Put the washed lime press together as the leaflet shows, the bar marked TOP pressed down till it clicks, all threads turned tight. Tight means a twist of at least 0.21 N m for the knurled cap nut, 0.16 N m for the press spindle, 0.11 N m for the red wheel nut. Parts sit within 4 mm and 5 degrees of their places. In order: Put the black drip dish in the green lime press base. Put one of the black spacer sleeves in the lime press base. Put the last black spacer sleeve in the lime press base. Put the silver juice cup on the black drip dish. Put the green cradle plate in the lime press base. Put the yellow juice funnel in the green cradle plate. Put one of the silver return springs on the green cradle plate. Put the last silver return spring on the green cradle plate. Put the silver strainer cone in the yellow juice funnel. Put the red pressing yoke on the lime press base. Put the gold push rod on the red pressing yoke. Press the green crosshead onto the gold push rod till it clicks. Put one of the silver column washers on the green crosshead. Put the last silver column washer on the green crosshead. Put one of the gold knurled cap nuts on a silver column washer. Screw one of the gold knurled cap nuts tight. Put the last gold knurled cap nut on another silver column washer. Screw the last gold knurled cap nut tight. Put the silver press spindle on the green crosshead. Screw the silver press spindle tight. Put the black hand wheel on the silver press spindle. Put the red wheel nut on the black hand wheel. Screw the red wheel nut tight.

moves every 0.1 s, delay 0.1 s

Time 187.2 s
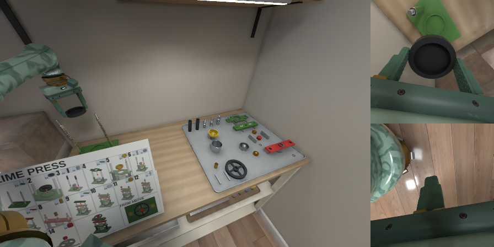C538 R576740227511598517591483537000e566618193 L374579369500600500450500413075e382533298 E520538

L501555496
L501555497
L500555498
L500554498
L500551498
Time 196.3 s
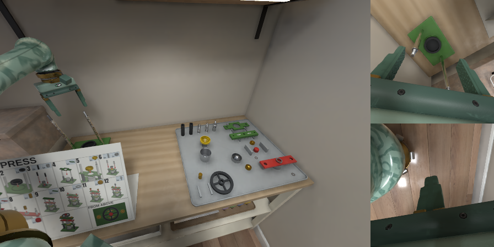C538 R576740227511598517591483537000e566618193 L375572366503600498438500421088e382532297 E520538

L521506507495532496500
L524508508494532496497
L527510510494532497500
L529511510494532498497
L531511510494532499500
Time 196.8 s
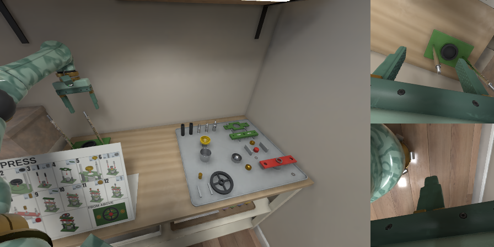C538 R576740227511598517591483537000e566618193 L386575370505599486406500467085e392532307 E520538

L532511510494532500497
L533512511494532500500
L534513511494532501497
L535513511494532502500
L536512511494532503497
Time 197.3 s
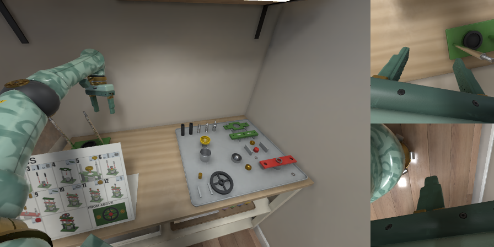C538 R576740227511598517591483537000e566618193 L403582376494597475403500525075e408535318 E520538

L537511512495532503500
L538511513495532503497
L538512513495532504500
L539511513496532505497
L540511513497532506500
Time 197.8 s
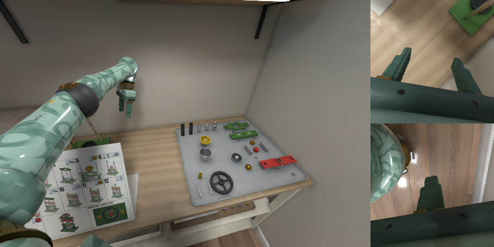C538 R576740227511598517591483537000e566618193 L422588383473593475433501574069e429540325 E520538

L540510514498532506497
L541510514498532506500
L542510514499533506497
L542510514500533506500e519503499
L542509514500532505497
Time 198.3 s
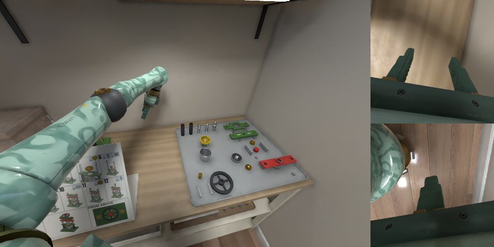C538 R576740227511598517591483537000e566618193 L443594390453588493486500599060e446544326 E520538

L543508514501532505500
L543509513502532506497
L542508513503533506500
L542507513503533505497
L542507512504532504500
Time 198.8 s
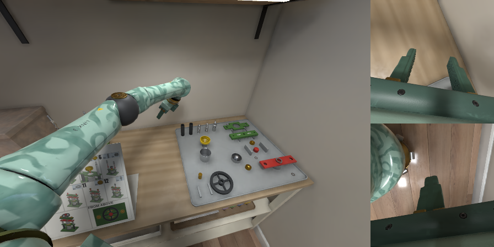C538 R576740227511598517591483537000e566618193 L465598398448582524543501590054e454546325 E520538

L540508512505532504497
L537508511505532503500e492501501
L534508509505533503497e487500502
L529507507506533502500e479501503
L522510505506531501500e475503503
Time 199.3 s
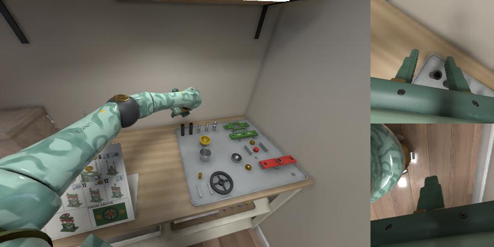C538 R576740227511598517591483537000e566618193 L486602404465575556586501552045e453548325 E520538

L512519504504521500500
L504526502502511500500
L500519500
hold
L499500499
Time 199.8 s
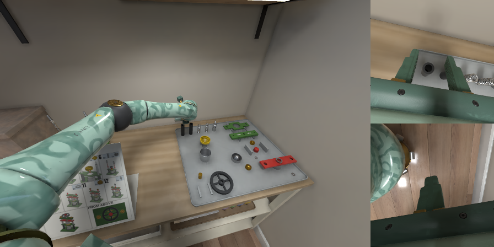C538 R576740227511598517591483537000e566618192 L493611406484571569598501521045e447552325 E520538

hold
L500502500
L500512499
L499523497500501499500
L499528497
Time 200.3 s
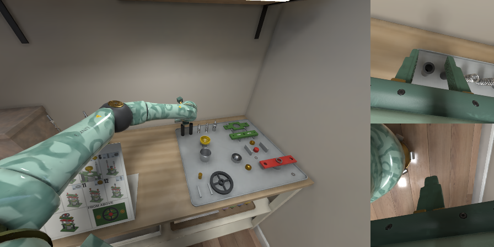C538 R576740227511598517591483537000e566618193 L493613406484571569598500522045e447553325 E520538

L499526499
L500520499
L500513499
L500505500
hold
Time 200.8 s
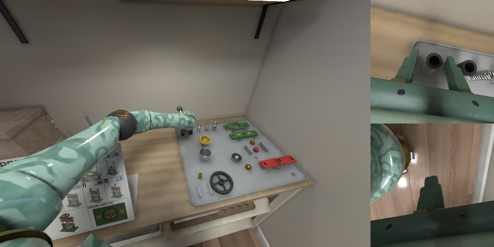C538 R576740227511598517591483537000e566618192 L492625405485571569598500521045e449560323 E520538

hold
L500499499500500500497
hold
L500500500500500500497
L500500500
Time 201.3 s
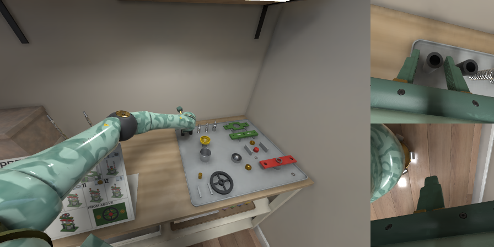C538 R576740227511598517591483537000e566618193 L492626405486571569598500521041e449560323 E520538

L500500499500500500497
hold
L499499500500500500497
hold
L500499500500500500497
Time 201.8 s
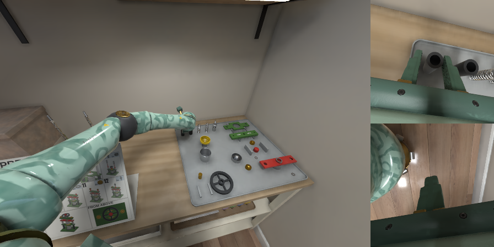C538 R576740227511598517591483537000e566618193 L492626405485571569598500521035e449560323 E520538

hold
L500500500500500500497
L500500500
L500500499500500500497
L500499499
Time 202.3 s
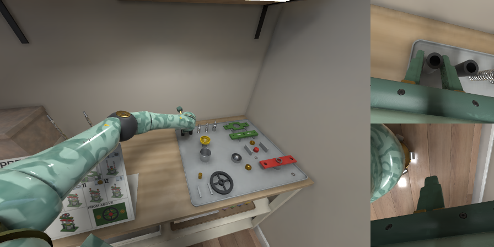C538 R576740227511598517591483537000e566618193 L492626405485571569598500521026e449560323 E520538

L500499500500500500497
hold
L500500500500500500497
hold
L500498499
L500494499
L499488500
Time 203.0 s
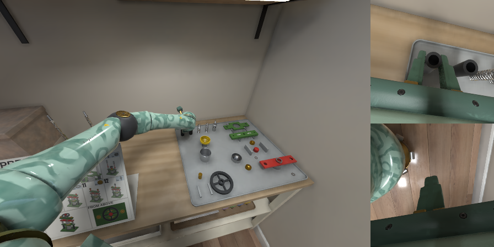C538 R576740227511598517591483537000e566618193 L492626405486571569598500521023e449560323 E520538

L499481500
L500477500
L500483500
hold
hold
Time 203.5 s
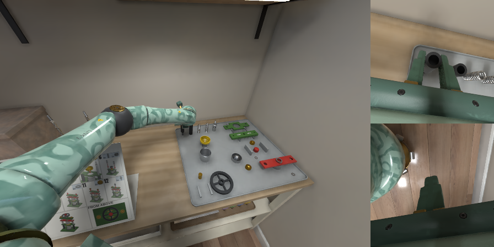C538 R576740227511598517591483537000e566618193 L492617405486571569598500521023e447556325 E520538

hold
hold
hold
L487486497500495500500e490489502
L473473495500491500500e478481503
L461466493500490500500e467478503
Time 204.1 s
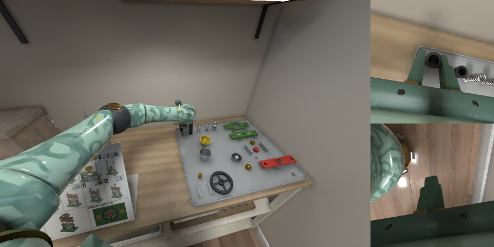C538 R576740227511598517591483537000e566618192 L489614404483571569597500525023e445554325 E520538

L455468491500490501500e462480500
L452469490500491501500e459481497
L451469490500491500500e459482494
L450471490500491500500e461483492
L450472490500492501500
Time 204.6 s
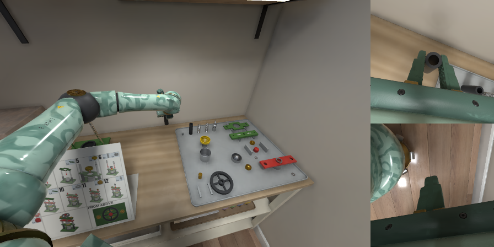C538 R576740227511598517591483537000e566618192 L466598399472570565592499540023e425544324 E520538

L450473490499492501500
L449473490499492500500
L449474490500492500500
L449475489500493501500
L449476489500493501500
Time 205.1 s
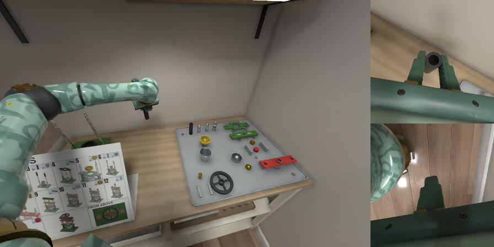C538 R576740227511598517591483537000e566618192 L440584394464570561585499552023e406537317 E520538

L448476489500492501500
L448476489499492500500
L448477489499493500500
L447478489500493500500
L448479489500493501500
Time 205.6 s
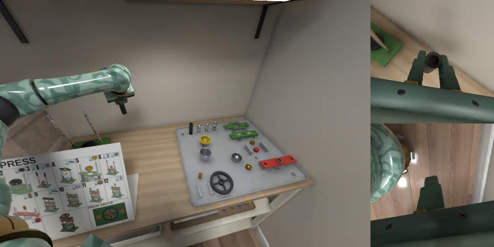C538 R576740227511598517591483537000e566618192 L414572388457571556578499562023e390535306 E520538

L448480489500492501500
L448480488500492500500
L447482488500492500500
L447483488500492501500
L450487489500492501500
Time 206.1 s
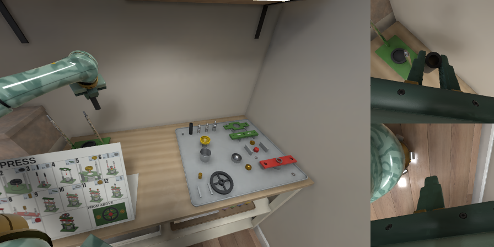C538 R576740227511598517591483537000e566618192 L386562382449571549569500572023e379536294 E520538

L455491490500492500500
L464498491500493500500
L475504493500494501500
L487505497
L496502499
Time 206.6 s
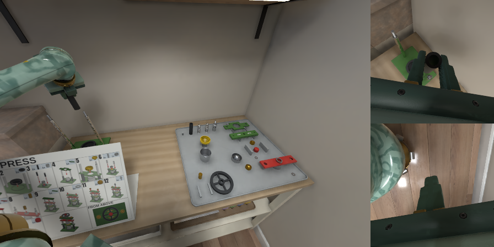C538 R576740227511598517591483537000e566618192 L368561377443571542560500580023e375538288 E520538

hold
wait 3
L501500500
hold
hold
hold
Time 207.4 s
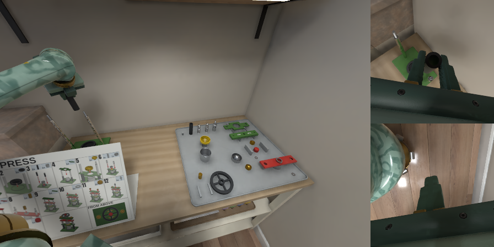C538 R576740227511598517591483537000e566618192 L367561377443571542560500580023e375538287 E520538

L506501500
L512502500500500499500
L514505501
L513507501
L508511500
L504514499
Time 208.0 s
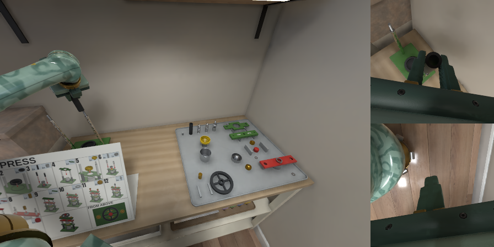C538 R576740227511598517591483537000e566618192 L372563377444571542560500580023e376538289 E520538

L500515499
L500512500
L500507500500500499500
hold
L500500499
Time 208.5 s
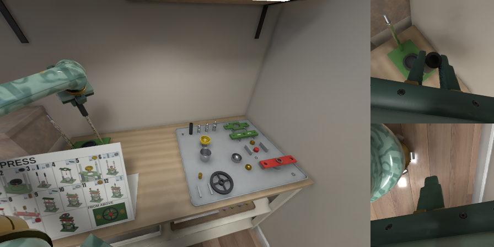C538 R576740227511598517591483537000e566618192 L373570378444571542560500580023e375539289 E520538

hold
hold
L500501500
L500502500
L500503500
hold
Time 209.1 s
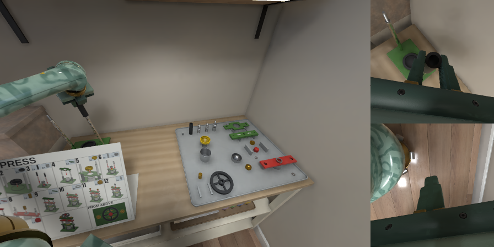C538 R576740227511598517591483537000e566618192 L373571378444571542560499580023e375539288 E520538

L500501499
L500502499
L500503499
L500504500
Le499497500
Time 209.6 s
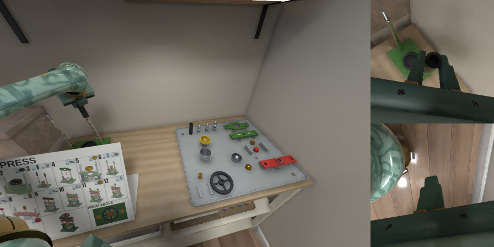C538 R576740227511598517591483537000e566618192 L373572377444571542560499580023e375539288 E520538

hold
hold
hold
L500509499
L500519499
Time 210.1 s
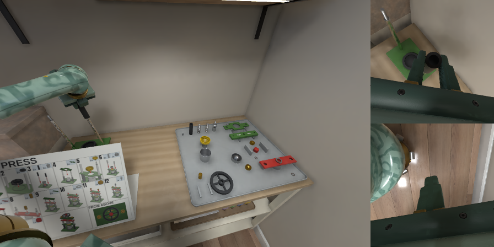C538 R576740227511598517591483537000e566618194 L373573378444571542560499580023e375539288 E520538

L500527499
L500530500
L500532500
L500533499
L500533499
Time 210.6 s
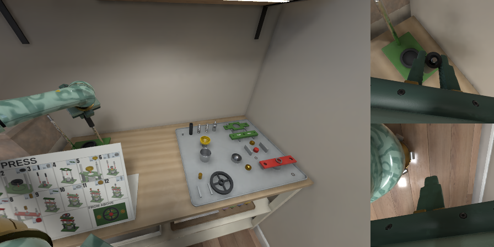C538 R576740227511598517591483537000e566618193 L373589378444571542560500580023e375541289 E520538

L500533499
L500533499
L500533499
L500533499e505504508
L500533499e506503509
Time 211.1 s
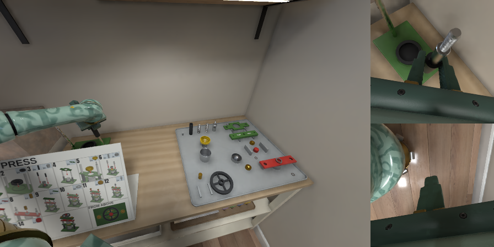C538 R576740227511598517591483537000e566618193 L373606378444571542560499580023e377544291 E520538

L500529499
L500526499
L500522499
L500517499
L500512498
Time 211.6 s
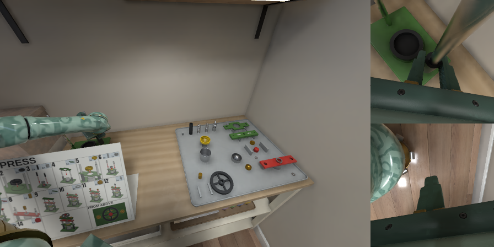C538 R576740227511598517591483537000e566618192 L373620378444571543560499580023e380546295 E520538

L500508498
hold
L500501499
hold
hold
L500500500500500500500
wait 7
L500500500500500500513
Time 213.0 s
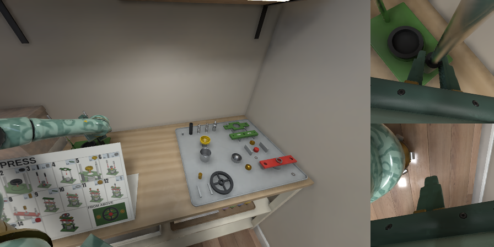C538 R576740227511598517591483537000e566618192 L373623378444571543560499580023e381547296 E520538

hold
hold
hold
hold
L502495498
L504489496
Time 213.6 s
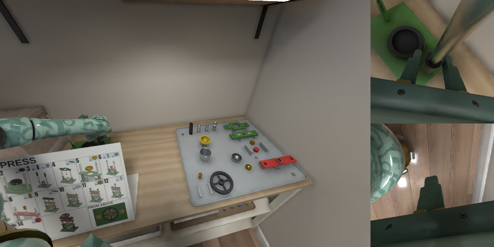C538 R576740227511598517591483537000e566618192 L373623378444571543560499580036e381547296 E520538

L508477493
L511466491500499500508
L521463491500502500500
L534468491499507500500
L546478496499510500500
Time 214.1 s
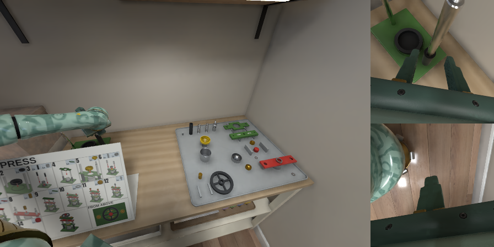C538 R576740227511598517591483537000e566618192 L381609374445571544562499578044e378544292 E520538

L554488502500511501500
L559496507500511501500
L559499510500510500500e522497527
L558499511500509500500e526496529
L558499513500509500500
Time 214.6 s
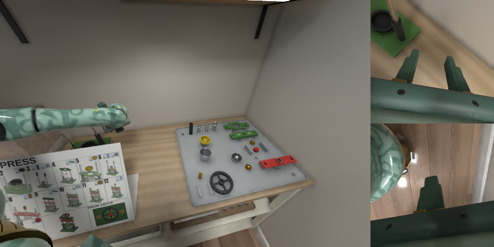C538 R576740227511598517591483537000e566618192 L409605377454571554576500565044e383543299 E520538

L558500514500509500500
L558500515500508499500
L557499516500508499500
L557499516500509500500
L557500516500509500500e540499521
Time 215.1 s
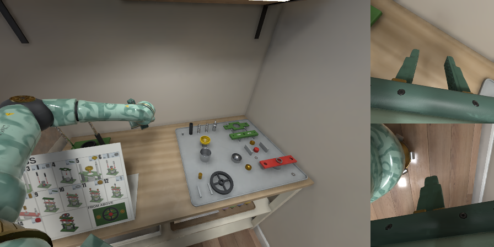C538 R576740227511598517591483537000e566618192 L439604385462571560585500553044e400543314 E520538

L557500517500509500500
L557499518500509500500
L557500518500509499500
L556501519501510499500
L556501520501510499500
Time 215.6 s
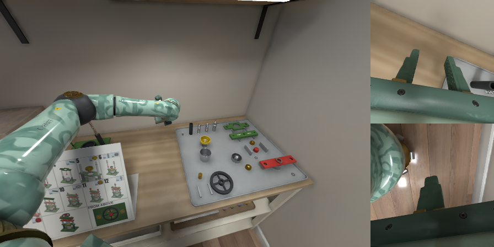C538 R576740227511598517591483537000e566618193 L469605394472571564592500540044e423545323 E520538

L556501520501511500500
L557501520501512500500
L555503519501514500500
L553506519500516499500
L540510515501516499500
